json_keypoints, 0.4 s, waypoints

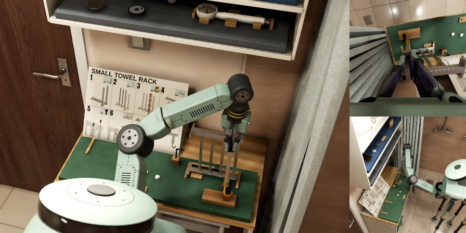R 672 -242 280, 0 0 -100, 18 98 0, 8. Base. Camera -354 -265 1375, 71 15 -69, 22 -97 1
{"arm": {"points": [672.1, -241.8, 399.7, 669.1, -255.9, 279.8, 674.2, -227.9, 279.7]}, "base": [0.0, 0.0, 0.000]}

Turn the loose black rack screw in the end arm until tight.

{"arm": {"points": [670.9, -244.2, 399.6, 663.3, -251.3, 279.6, 677.7, -236.8, 279.6]}, "base": [-0.1, 0.0, 0.000]}
